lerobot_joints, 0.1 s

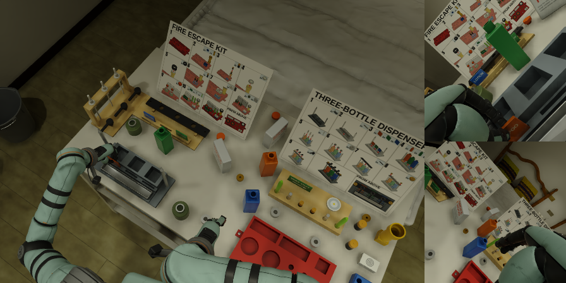R joints 144 40 -73 118 -119 115 -108, 339 48 336, 0 0 -100, 100 0 0, 81, tips 13 -10 103, 18 89 104, 3 90 105. L joints 3 51 34 110 87 -92 24, 441 508 66, 7 -1 -100, -100 2 -7, 0, tips 13 -33 104, 18 -45 105, 3 -45 105. Torso joints 169. Base. Camera 198 -53 1192, 39 24 -89, 53 -85 0
{"right_j1.pos": 143.8, "right_j2.pos": 39.5, "right_j3.pos": -72.9, "right_j4.pos": 117.7, "right_j5.pos": -118.6, "right_j6.pos": 115.0, "right_j7.pos": -108.1, "right_grip.pos": 100, "right_thumb_x.pos": 12.6, "right_thumb_y.pos": -10.3, "right_thumb_z.pos": 103.3, "right_index_x.pos": 17.8, "right_index_y.pos": 89.0, "right_index_z.pos": 104.3, "right_middle_x.pos": 3.4, "right_middle_y.pos": 89.6, "right_middle_z.pos": 105.3, "left_j1.pos": 2.5, "left_j2.pos": 51.1, "left_j3.pos": 33.6, "left_j4.pos": 110.3, "left_j5.pos": 86.8, "left_j6.pos": -92.1, "left_j7.pos": 24.1, "left_grip.pos": 0, "left_thumb_x.pos": 12.9, "left_thumb_y.pos": -32.8, "left_thumb_z.pos": 103.9, "left_index_x.pos": 18.5, "left_index_y.pos": -44.5, "left_index_z.pos": 105.3, "left_middle_x.pos": 2.8, "left_middle_y.pos": -45.2, "left_middle_z.pos": 105.0, "t1.pos": 168.9, "forward.pos": 0.0, "left.pos": 0.0, "turn_left.pos": 0.0}

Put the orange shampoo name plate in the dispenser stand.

{"right_j1.pos": 143.8, "right_j2.pos": 39.5, "right_j3.pos": -72.9, "right_j4.pos": 117.7, "right_j5.pos": -118.6, "right_j6.pos": 115.0, "right_j7.pos": -108.1, "right_grip.pos": 100, "right_thumb_x.pos": 12.6, "right_thumb_y.pos": -10.3, "right_thumb_z.pos": 103.3, "right_index_x.pos": 17.8, "right_index_y.pos": 89.0, "right_index_z.pos": 104.3, "right_middle_x.pos": 3.4, "right_middle_y.pos": 89.6, "right_middle_z.pos": 105.3, "left_j1.pos": 2.5, "left_j2.pos": 50.4, "left_j3.pos": 33.3, "left_j4.pos": 110.0, "left_j5.pos": 86.0, "left_j6.pos": -91.4, "left_j7.pos": 23.1, "left_grip.pos": 0, "left_thumb_x.pos": 13.7, "left_thumb_y.pos": -42.8, "left_thumb_z.pos": 100.2, "left_index_x.pos": 17.4, "left_index_y.pos": -36.7, "left_index_z.pos": 102.3, "left_middle_x.pos": 3.6, "left_middle_y.pos": -41.7, "left_middle_z.pos": 103.5, "t1.pos": 168.9, "forward.pos": 0.0, "left.pos": 0.0, "turn_left.pos": 0.0}
